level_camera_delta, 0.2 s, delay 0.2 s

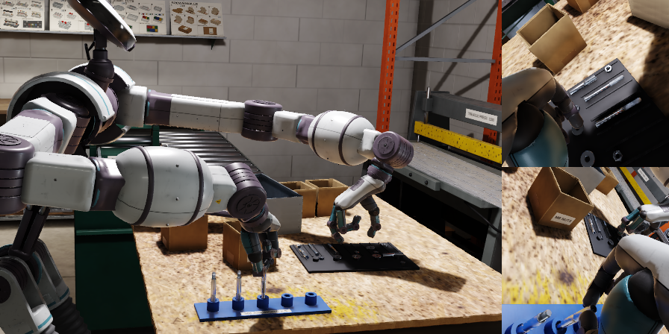R 54 528 1350, 19 98 2, 34 -8 94, 0, tips 24 45 132, 27 70 135, 9 56 78. L 301 548 1688, 17 99 3, 97 -17 18, 42, tips 22 -15 147, 22 -101 148, 9 -55 93. Base. Camera 615, 1 21 98, 100 -4 0

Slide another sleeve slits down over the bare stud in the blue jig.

R500511500500500500500t501506498i501493497m500500501 L500500500t500500500i500501499m500500500 B500500500
